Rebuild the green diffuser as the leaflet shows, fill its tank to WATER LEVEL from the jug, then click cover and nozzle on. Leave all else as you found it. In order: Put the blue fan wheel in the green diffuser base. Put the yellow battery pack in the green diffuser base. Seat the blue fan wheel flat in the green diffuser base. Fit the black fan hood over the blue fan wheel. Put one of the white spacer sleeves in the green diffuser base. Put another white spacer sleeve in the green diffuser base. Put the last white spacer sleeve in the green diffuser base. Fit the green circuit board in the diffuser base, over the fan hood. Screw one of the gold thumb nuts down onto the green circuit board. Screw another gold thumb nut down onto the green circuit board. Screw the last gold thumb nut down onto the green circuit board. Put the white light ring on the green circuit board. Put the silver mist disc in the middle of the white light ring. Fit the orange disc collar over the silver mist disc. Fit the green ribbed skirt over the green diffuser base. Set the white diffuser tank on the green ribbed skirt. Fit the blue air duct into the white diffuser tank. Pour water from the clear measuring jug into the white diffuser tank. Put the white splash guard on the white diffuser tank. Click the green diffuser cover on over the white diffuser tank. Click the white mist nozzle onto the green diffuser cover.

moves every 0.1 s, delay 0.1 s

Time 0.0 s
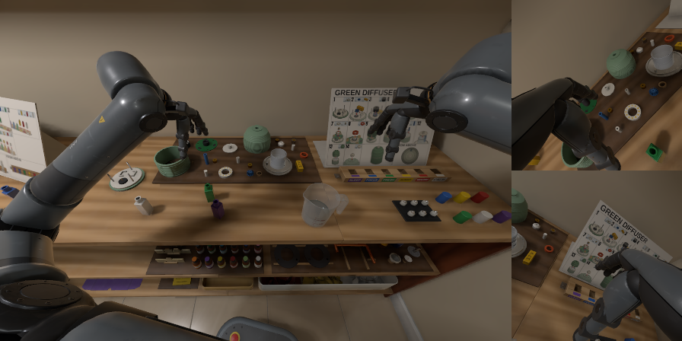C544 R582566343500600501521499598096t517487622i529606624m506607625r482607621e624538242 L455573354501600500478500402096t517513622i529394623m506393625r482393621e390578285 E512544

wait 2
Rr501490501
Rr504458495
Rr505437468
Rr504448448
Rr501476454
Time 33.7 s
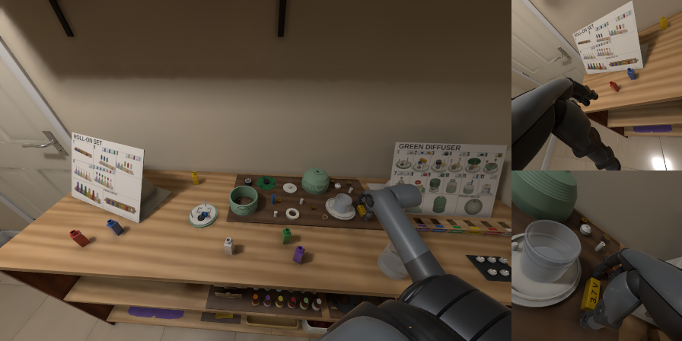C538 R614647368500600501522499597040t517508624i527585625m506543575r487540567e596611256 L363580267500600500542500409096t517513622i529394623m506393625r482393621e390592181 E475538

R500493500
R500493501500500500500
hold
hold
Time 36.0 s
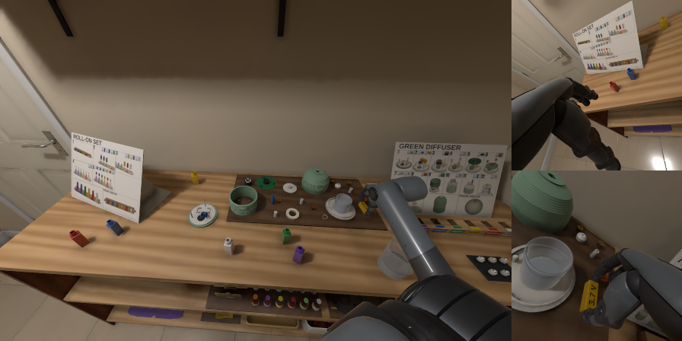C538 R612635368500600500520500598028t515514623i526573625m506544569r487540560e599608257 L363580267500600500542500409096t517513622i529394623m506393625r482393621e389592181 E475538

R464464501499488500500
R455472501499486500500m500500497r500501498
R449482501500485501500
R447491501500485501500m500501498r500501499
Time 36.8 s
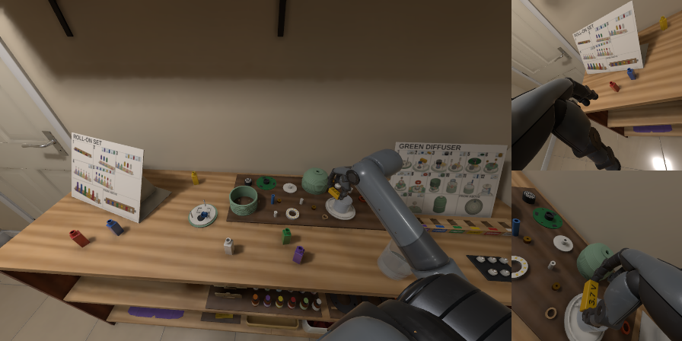C538 R571619368501600500479500598029t515514623i526573625m506545564r487542557e599606267 L363580267500600500542500409096t517513622i529394623m506393625r482393621e389592181 E475538

R445500501500486501500
R446500501500486501500
R446500500500486501500
R446500500500486501500t507528495r500501499
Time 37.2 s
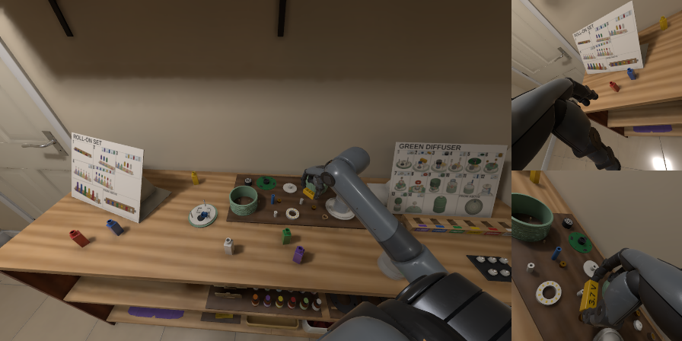C538 R546619369501600500459500591029t515514623i526573625m506545564r487542557e596607277 L363580267500600500542500409096t517513622i529394623m506393625r482393621e389592181 E475538

R446500501500486501500
R446500501500486500500
R446500501500486500500
R445500501500485501500
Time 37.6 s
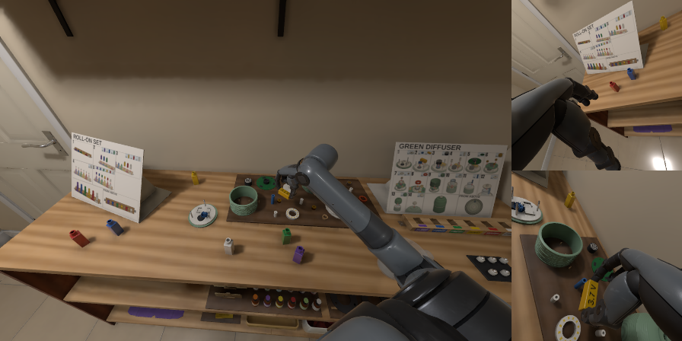C538 R525619369501600500442501582029t517513624i526573625m506545564r486543556e591606286 L363580267500600500542500409096t517513622i529394623m506393625r482393621e389592181 E475538

R446500501500486501500
R446500501500486501500
R445500501500486501500
R446499501500486501500
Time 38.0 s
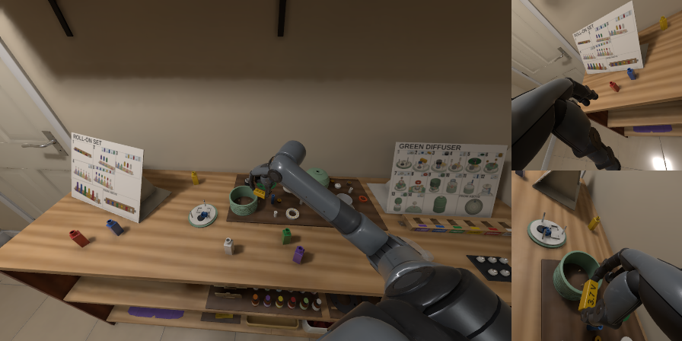C538 R501619370501600499426501567029t517513624i526573625m506545564r486543556e580605299 L363580267500600500542500409096t517513622i529394623m506393625r482393621e389592181 E475538

R446500501500486501500
R445501501501486501500t504529494
R446501501501486501500
R446503502500485501500
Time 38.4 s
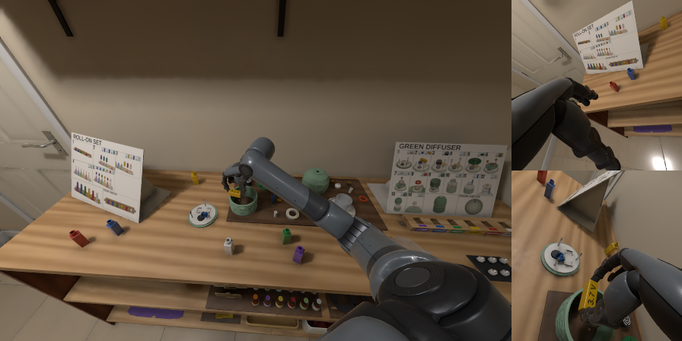C538 R473619370501600500411501546029t517513624i526573625m506545564r486543556e560602312 L363580267500600500542500409096t517513622i529394623m506393625r482393621e389592181 E475538

R446507502500485501500
R450514501500486501500
R455519501500487501500
R469523500500491501500
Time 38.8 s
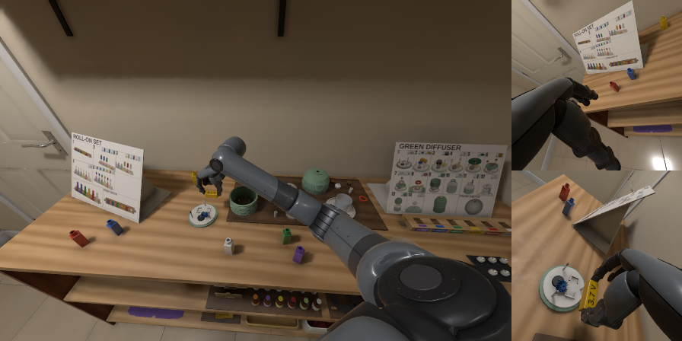C538 R450624371501600499403501525029t517513624i526573625m506545564r486543556e542597317 L363580267500600500542500409096t517513622i529394623m506393625r482393621e390592181 E475538

R484523500500495501500
R495515500
hold
R501501500
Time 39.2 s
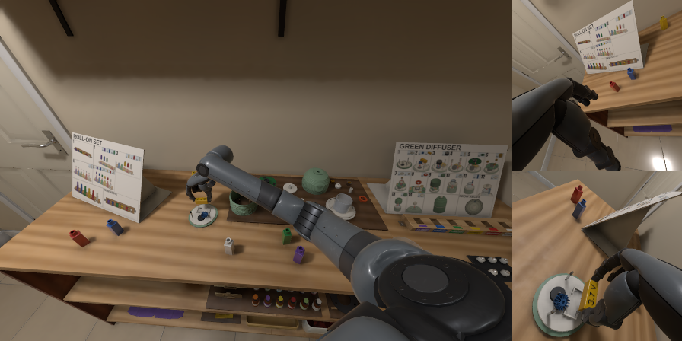C538 R443631371501600499402501518029t517513624i526573625m506545564r486543556e538597317 L363580267500600500542500409096t517513622i529394623m506393625r482393621e390592181 E475538

R500500500501500501500
hold
hold
R500504499504503498500
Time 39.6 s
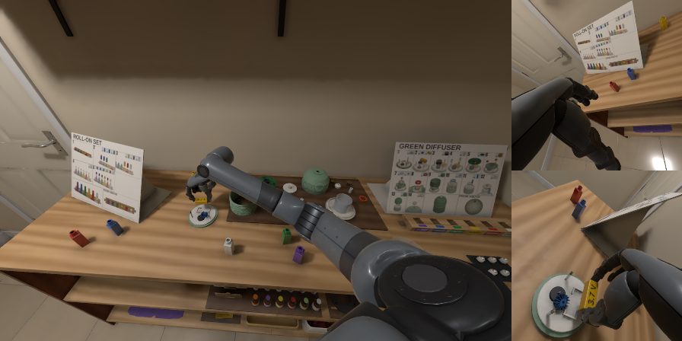C538 R443631371500600500402500518029t517513624i526573625m506545564r486543556e539598316 L363580267500600500542500409096t517513622i529394623m506393625r482393621e390592181 E475538

R499509497509505496500
R497512494513506495500
R496514494515506494500
R497515495510504496500
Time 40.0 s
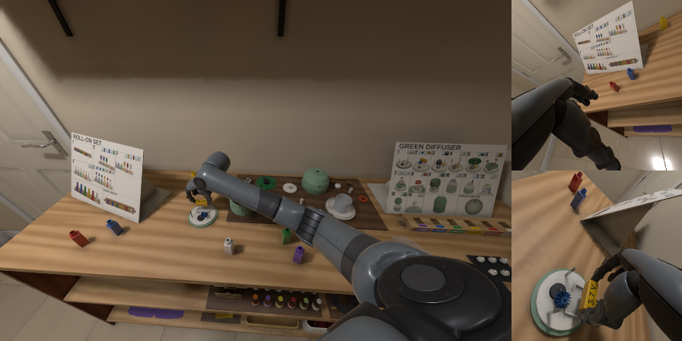C538 R443635370507599515403503526029t517513624i526573625m506545564r486543556e540602313 L363580267500600500542500409096t517513622i529394623m506393625r482393621e389592181 E475538

R499513498
R500509500
R500506500500500500500
R500504500
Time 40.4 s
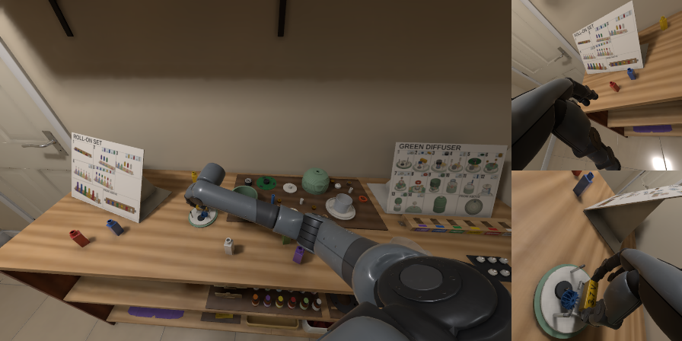C538 R442640369509597520404503528029t517513624i526573625m506545564r486543556e540603312 L363580267500600500542500409096t517513622i529394623m506393625r482393621e389592181 E475538

R500503499
R499503499
R498504500
hold
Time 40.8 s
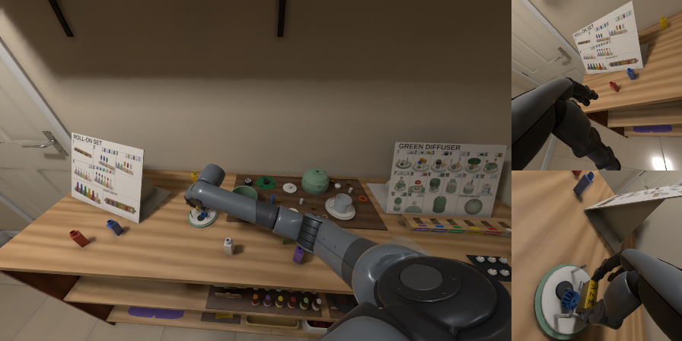C538 R442640370509597521404503529029t517513624i526573625m506545564r486543556e539603312 L363580267500600500542500409096t517513622i529394623m506393625r482393621e389592181 E475538

R499503501
R500503500500500502500
R502504500500500504500
R503504501500500505500
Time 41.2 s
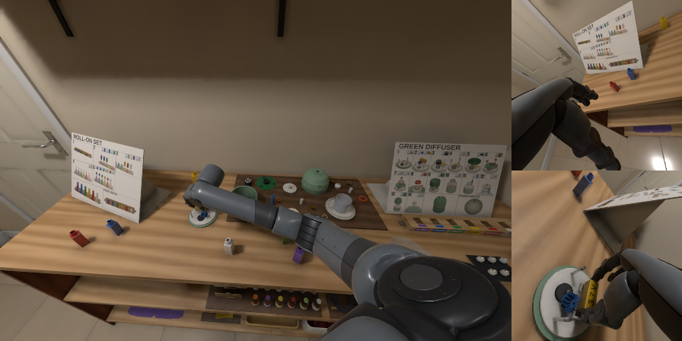C538 R441640369506598521404500528029t517513624i526573625m506545564r486543556e540604312 L363580267500600500542500409096t517513622i529394623m506393625r482393621e389592181 E475538

R503504500500499505500
R503504499
R502504499
R501504498
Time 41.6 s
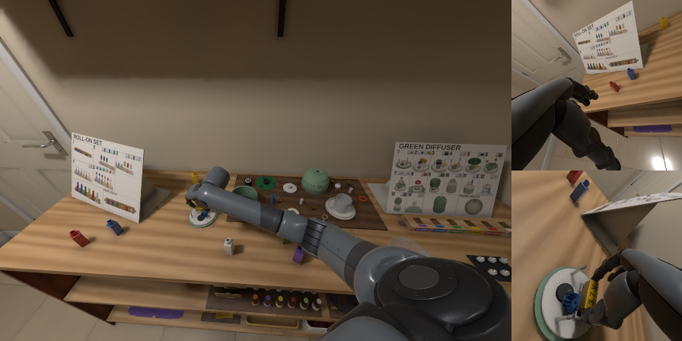C538 R442641369500598521404494528029t517513624i526573625m506545564r486543556e542605310 L363580267500600500542500409096t517513622i529394623m506393625r482393621e389592181 E475538

R501504498
R502505499497500500500
R502506500495500500500
R502507501494500499500
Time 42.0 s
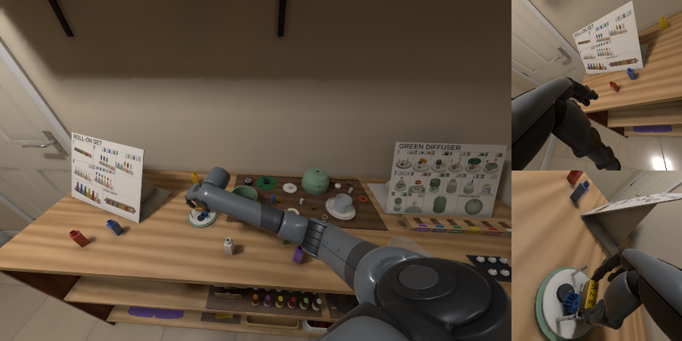C538 R442641369500598520404494528029t516514624i526573625m506545564r486543556e542606310 L363580267500600500542500409096t517513622i529394623m506393625r482393621e389592181 E475538

R501508502493500499500
R501508502492500499500
R502508502492500499500
R502508502492500499500
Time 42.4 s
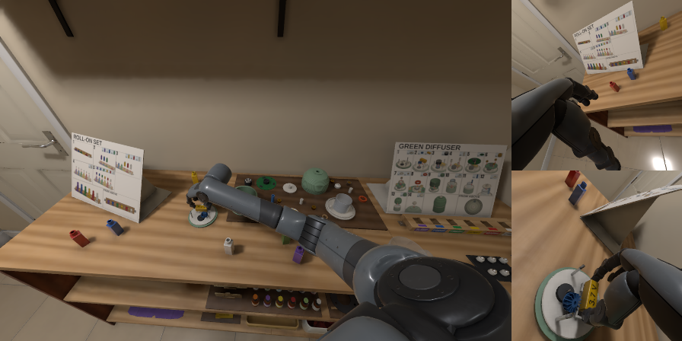C538 R442641370499600510404496528029t516513624i526573625m506545564r486543556e540603312 L363580268500600500542500409096t517513622i529394623m506393625r482393621e389592181 E475538

R502508503492500499500
R501508502494500499500
hold
hold
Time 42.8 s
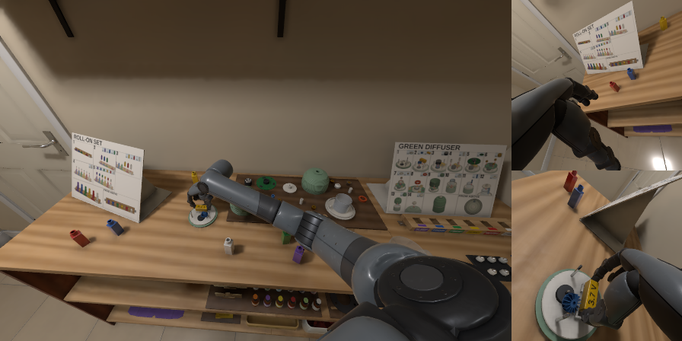C538 R442642371498600501404498528029t516513624i526572625m506545564r486543556e538602314 L363580268500600500542500409096t517513622i529394623m506393625r482393621e389593181 E475538

R502501501
R502494501
R501487502
R500481501
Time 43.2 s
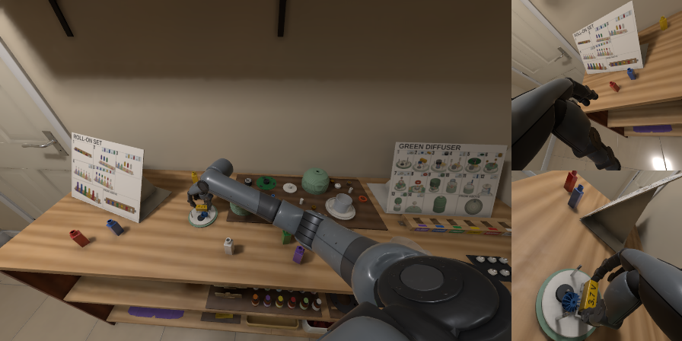C538 R442640370500600500404500528029t517513624i526573625m506545564r486543556e539601314 L363580267500600500542500409096t517513622i529394623m506393625r482393621e390592181 E475538

R501487499
hold
hold
hold
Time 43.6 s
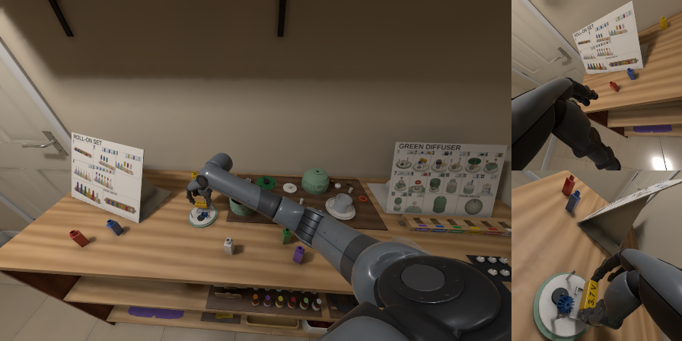C538 R442636370500600500404500528029t517513624i526573625m506545564r486543556e539600315 L363580267500600500542500409096t517513622i529394623m506393625r482393621e389592181 E475538

hold
R499500498504500498500
R499501497509499495500
R499503496513498494500
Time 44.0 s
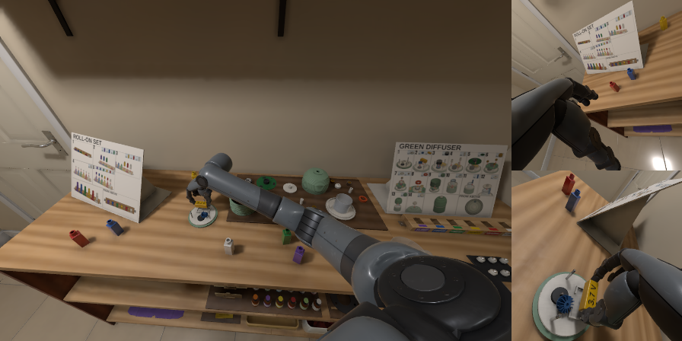C538 R442636370502600505404501528029t517513624i526573625m506545564r486543556e539600314 L363580267500600500542500409096t517513622i529394623m506393625r482393621e389592181 E475538

R499505496514498494500
R499508497510499496500
R500510499
R501509500
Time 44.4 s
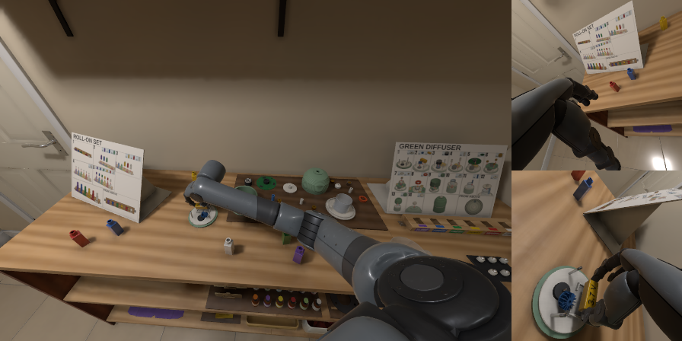C538 R442638369509597520404503526029t517513624i526573625m506545564r486543556e540602313 L363580267500600500542500409096t517513622i529394623m506393625r482393621e390592181 E475538

R500505501
R500503500
R500504500
R499504500
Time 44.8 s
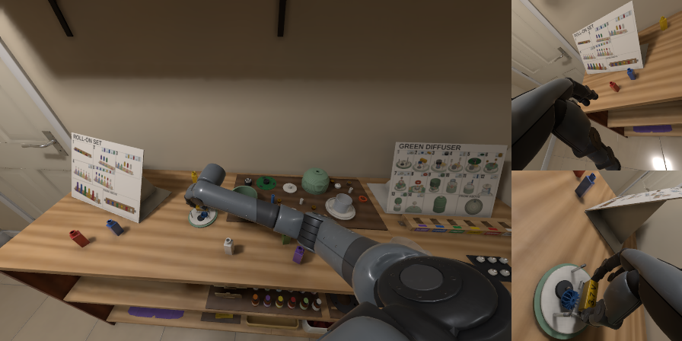C538 R442640370509597521404503526029t517513624i526573625m506545564r486543556e540603313 L363580267500600500542500409096t517513622i529394623m506393625r482393621e389592181 E475538

R498504500
R498504500
hold
R500504500500500501500
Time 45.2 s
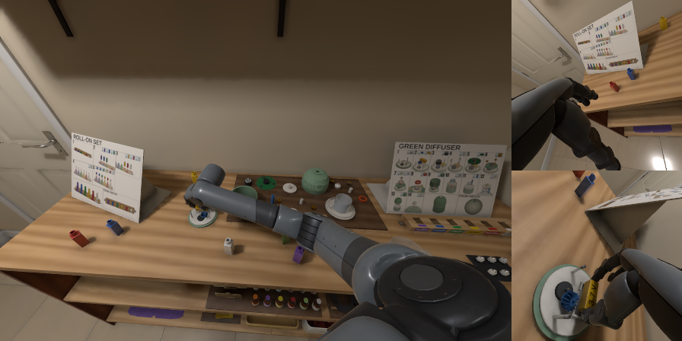C538 R441641370508597521404502526029t517513624i526573625m506545564r486543556e539602313 L363580267500600500542500409096t517513622i529394623m506393625r482393621e389592181 E475538

R501504500500500504500
R503505500500500505500
R503505500500499505500
R502505499
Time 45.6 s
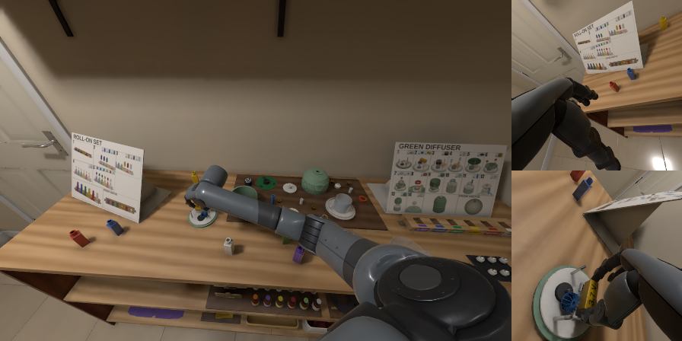C538 R441641370502598521404496526029t517513624i526573625m506545564r486543556e542604311 L363580267500600500542500409096t517513622i529394623m506393625r482393621e389592181 E475538

R502505498
R501505497
R501505497499500499500
R501506499497500499500
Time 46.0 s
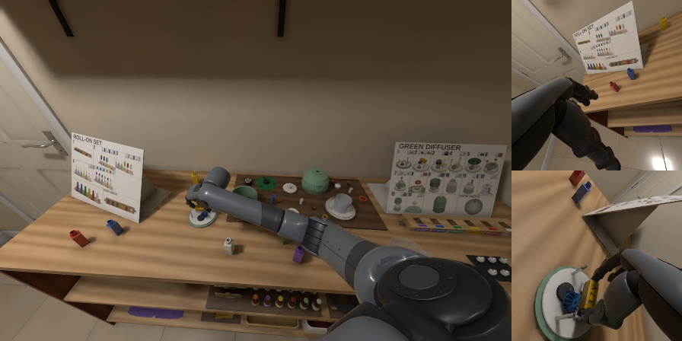C538 R442641369500598522403494526029t517513624i526573625m506545564r486543556e543605311 L363580267500600500542500409096t517513622i529394623m506393625r482393621e389592181 E475538

R501507500495500499500
R501508501493500499500
R501509502492500499500
R502509502492500499500
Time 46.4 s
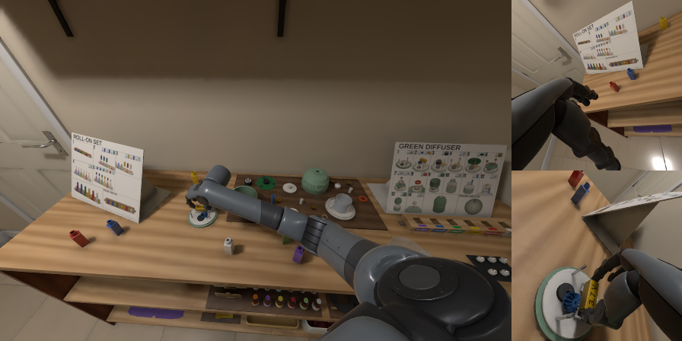C538 R441641370499599515404496526029t516513624i526573625m506545564r486543556e541603312 L363580267500600500542500409096t517513622i529394623m506393625r482393621e389592181 E475538

R502509501493500499500
R501509502492500499500
R501509502492500499500
R502509502494500498500
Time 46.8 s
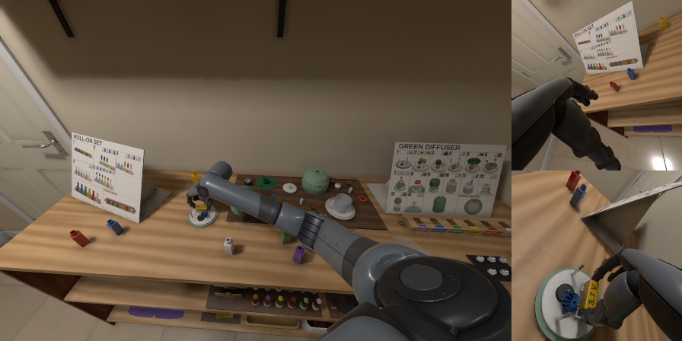C538 R441642371498600504404498526029t517513624i526572625m506545564r486543556e539602314 L363580268500600500542500409096t517513622i529394623m506393625r482393621e389592182 E475538

hold
hold
hold
R502502501
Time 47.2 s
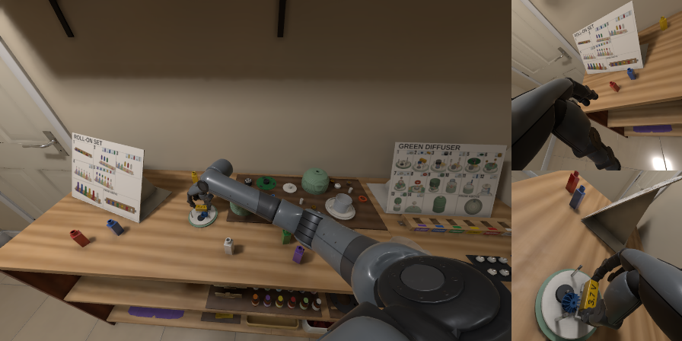C538 R441642371499600501404499526029t517513624i526572625m506545564r486543556e538601315 L363580268500600500542500409096t517513622i529394623m506393625r482393621e389593182 E475538

R502495501
R501488501500500499500
R500482500
R500487499
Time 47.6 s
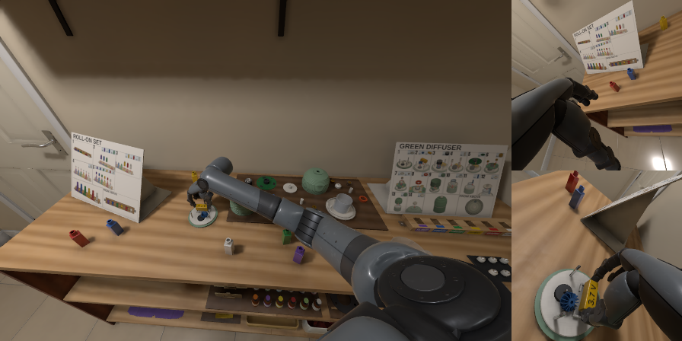C538 R442639370500600500404500526029t517513624i526573625m506545564r486543556e539600314 L363580267500600500542500409096t517513622i529394623m506393625r482393621e390592181 E475538

hold
hold
R500500501
hold
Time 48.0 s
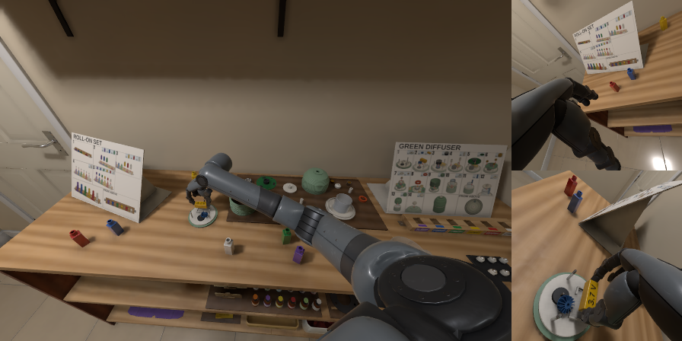C538 R442636370500600501404500526029t517513624i526573625m506545564r486543556e539599315 L363580267500600500542500409096t517513622i529394623m506393625r482393621e389592181 E475538

hold
hold
R501499500
hold
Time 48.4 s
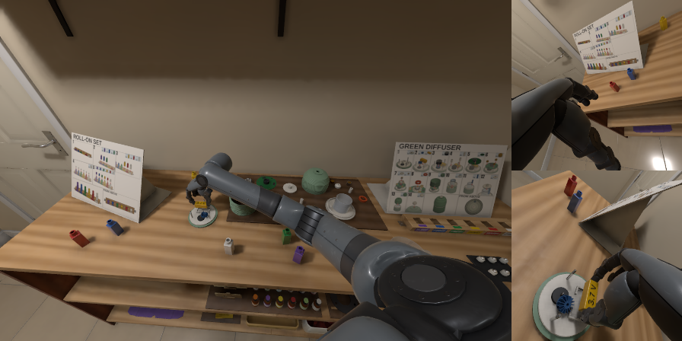C538 R442636370500600500404500526029t517513624i526573625m506545564r486543556e539599315 L363580267500600500542500409096t517513622i529394623m506393625r482393621e389592181 E475538

hold
hold
R500501498504500498500
R499502497509500496500
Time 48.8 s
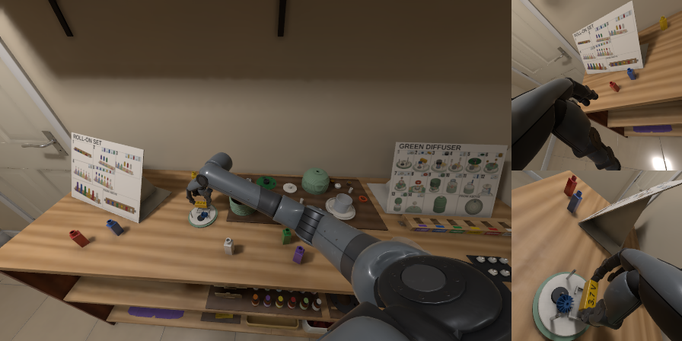C538 R442636370501600501404500526029t517513624i526573625m506545564r486543556e539599315 L363580267500600500542500409096t517513622i529394623m506393625r482393621e389592181 E475538

R499503496513500494500
R499504496515500494500
R499508497510500496500
R500510499
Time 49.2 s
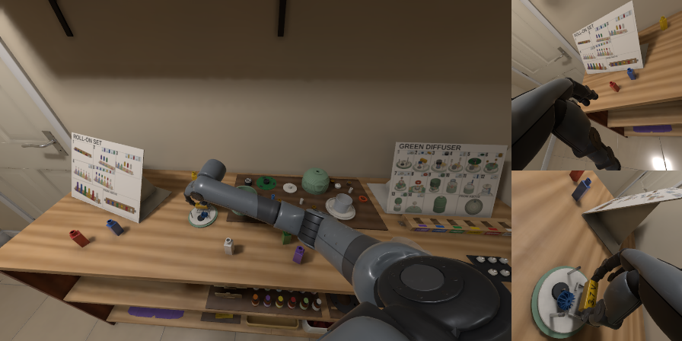C538 R442638369509597521404503527029t517513624i526573625m506545564r486543556e540601314 L363580267500600500542500409096t517513622i529394623m506393625r482393621e389592181 E475538

R500509500
R500506500
R500503500
R500504499
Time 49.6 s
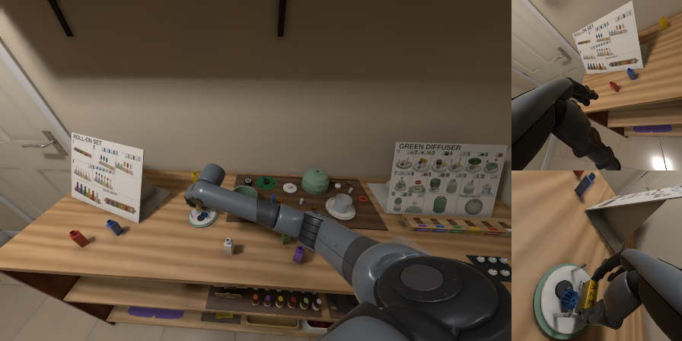C538 R442640370509597521404503527029t517513624i526573625m506545564r486543556e540602313 L363580267500600500542500409096t517513622i529394623m506393625r482393621e389592181 E475538

R499504500
R499504500
R498504500
hold
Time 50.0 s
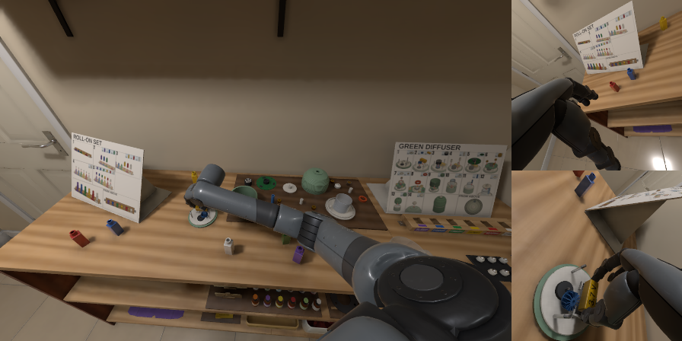C538 R441641370509597521404503527029t517513624i526573625m506545564r486543556e540602313 L363580267500600500542500409096t517513622i529394623m506393625r482393621e389592181 E475538

R500504500500500501500
R502504500500500504500
R503505500500499505500
R503505500500499505500
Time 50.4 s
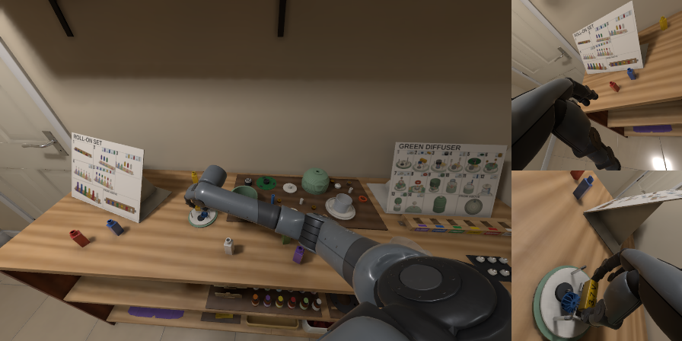C538 R441641370504598521404498527029t517513624i526573625m506545564r486543556e541603313 L363580267500600500542500409096t517513622i529394623m506393625r482393621e389592181 E475538

R502505499
hold
R501505498
R501505497
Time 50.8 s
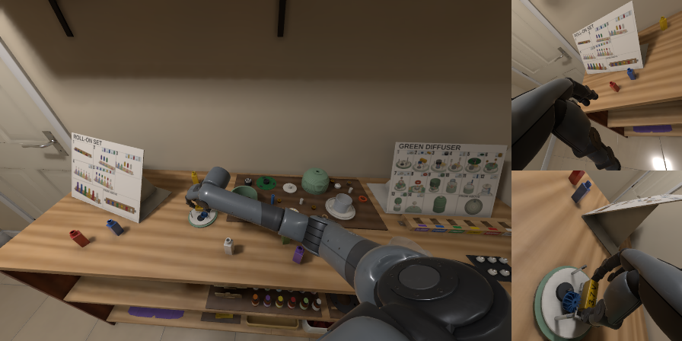C538 R441641369500598522404494526029t517513624i526573625m506545564r486543556e543604312 L363580267500600500542500409096t517513622i529394623m506393625r482393621e389592181 E475538

R501506498497500499500
R501507500495500499500
R501508501493500499500
R501509501492500499500
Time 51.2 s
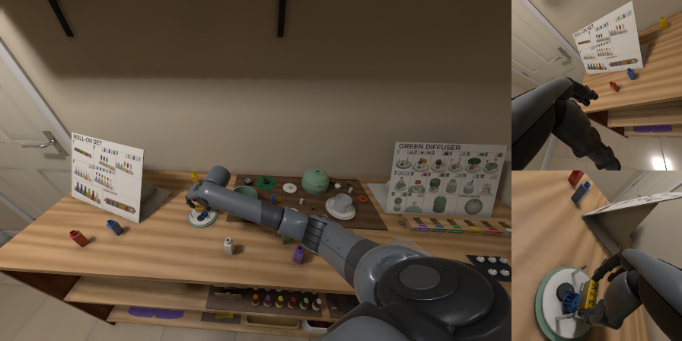C538 R441641369500598518404495526029t516513624i526573625m506545564r486543556e542604312 L363580267500600500542500409096t517513622i529394623m506393625r482393621e389592181 E475538

R502509501492500499500
R502509502492500499500
R501509502492500499500
R502509502492500499500
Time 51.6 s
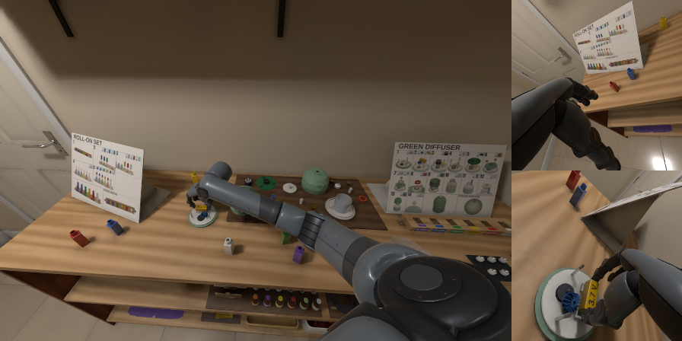C538 R441642370499600505404498527029t517513624i526572625m506545564r486543556e540602314 L363580268500600500542500409096t517513622i529394623m506393625r482393621e389592182 E475538

R502509502494500499500
hold
hold
R502502501
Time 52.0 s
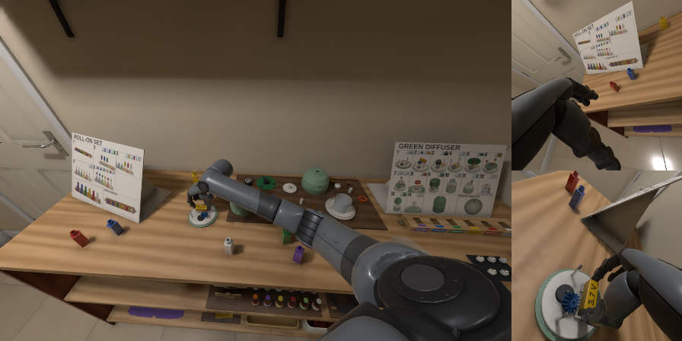C538 R441642371498600501404498527029t517513624i526572625m506545564r486543556e539601315 L363580268500600500542500409096t517513622i529394623m506393625r482393621e389593182 E475538

R502495501
R501488501
R500483500
R500487499
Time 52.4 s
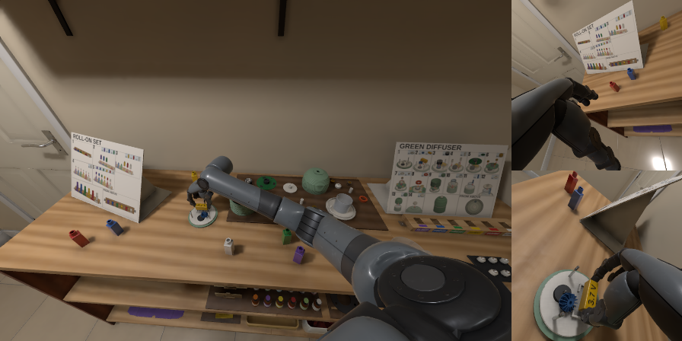C538 R442637370500600500404500527029t517513624i526573625m506545564r486543556e540599315 L363580267500600500542500409096t517513622i529394623m506393625r482393621e389592181 E475538

hold
hold
R500500501
hold
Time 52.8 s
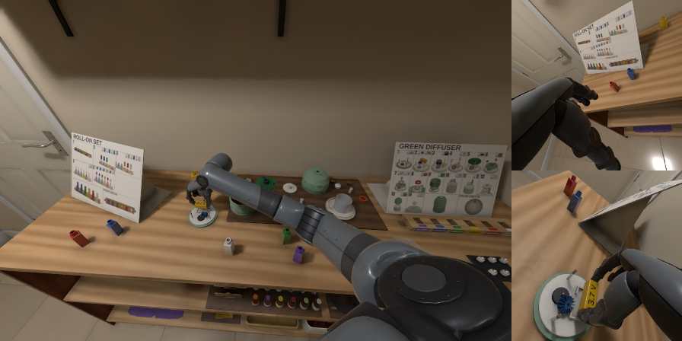C538 R442636370500600500404500527029t517513624i526573625m506545564r486543556e539599315 L363580267500600500542500409096t517513622i529394623m506393625r482393621e389592181 E475538

hold
R500500498504499498500
R500501498509498495500
R500502497513498494500
